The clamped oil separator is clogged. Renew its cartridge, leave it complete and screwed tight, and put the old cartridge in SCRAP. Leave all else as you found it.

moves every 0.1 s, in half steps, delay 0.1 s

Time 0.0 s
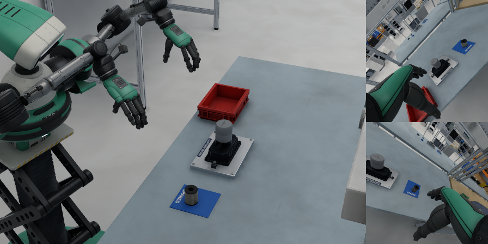C533 R459721599501600500579499439096t515488623i521606624m504606625r487607622l472604602e384684548 L497715672500600499420500561096t515512623i521394624m504394625r487393622l472396602e435705749

hold
B500503500
B502509500
B503519500
B505529500
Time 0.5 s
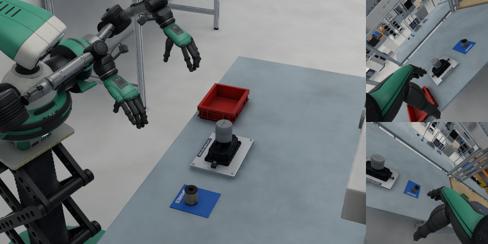C533 R461721601501600500579499439096t515488623i521606624m504606625r487607622l472604602e387684550 L498715673500600499420500561096t515512623i521394624m504394625r487393622l472396602e437705752

B506538500
B508546500
B508552500
B509557500
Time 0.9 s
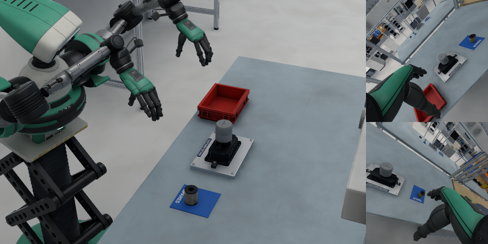C533 R472721612501600500579499439096t515488623i521606624m504606625r487607622l472604602e396684559 L510715684500600499420500561096t515512623i521394624m504394625r487393622l472396602e446705760

B510560501
B510562501
B510562500
L500500500 B510561500
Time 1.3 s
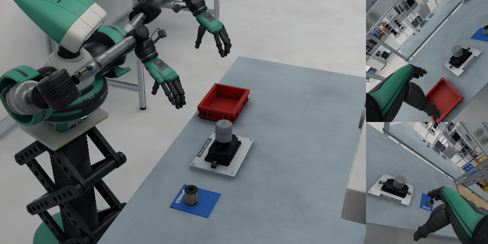C533 R491721629501600500579499439096t515488623i521606624m504606625r487607622l472604602e414684576 L528715702500600499420500560096t515512623i521394624m504394625r487393622l472396602e464705777

B509558500
B508553501
B507546500
B507539500
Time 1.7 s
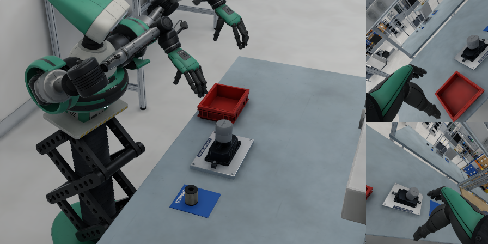C533 R510721647501600500579499439096t515488623i521606624m504606625r487607622l472604602e435684595 L547716720499600499420500560096t515512623i521394624m504394625r487393622l472396602e485705797

B505530500
B504521500
B502511500
hold
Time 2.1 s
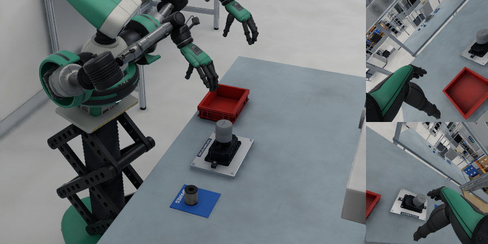C533 R517721654501600500579499439096t515488623i521606624m504606625r487607622l472604602e442684602 L554716726499600499420500561096t515512623i521394624m504394625r487393622l472396602e492705803

hold
hold
hold
hold
